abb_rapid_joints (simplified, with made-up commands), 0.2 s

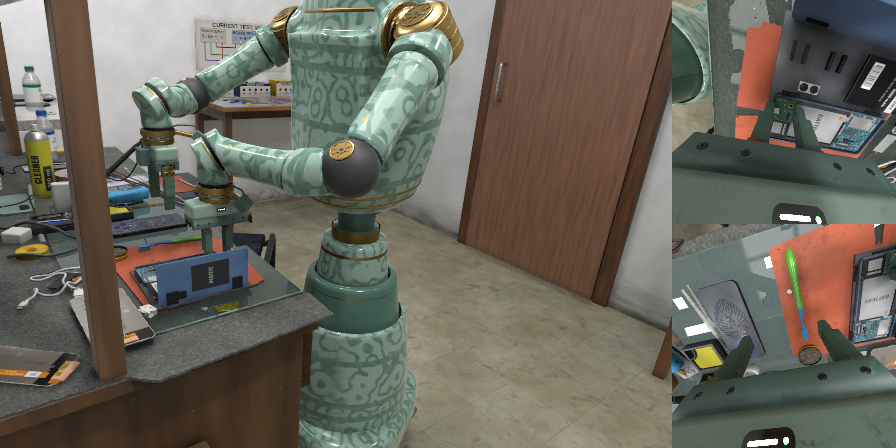R joints 57 28 -66 99 97 -119 101, 451 -124 106, 0 1 -100, -2 100 1, 90. L joints 53 22 -77 96 85 -109 16, 403 69 33, -1 0 -100, 100 3 -1, 27. Torso joints 346. Base. Camera 737 920 450, -55 -76 -35, -82 57 6
T_ROB_R: MoveAbsJ [57.1,28.4,-66.0,99.3,97.4,-119.4,100.8], v10, fine, tool0;
T_ROB_R: g_MoveTo 89.6;
T_ROB_L: MoveAbsJ [53.4,21.8,-77.1,96.0,85.4,-108.7,16.5], v10, fine, tool0;
T_ROB_L: g_MoveTo 27.2;
Set_torso [346.1];
Set_base [0.0,0.0,0.0];

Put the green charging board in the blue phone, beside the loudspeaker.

T_ROB_L: MoveAbsJ [53.0,21.8,-77.0,96.1,84.5,-108.1,16.8], v10, fine, tool0;
T_ROB_L: g_MoveTo 24.8;
Set_base [0.0,-0.2,0.0];
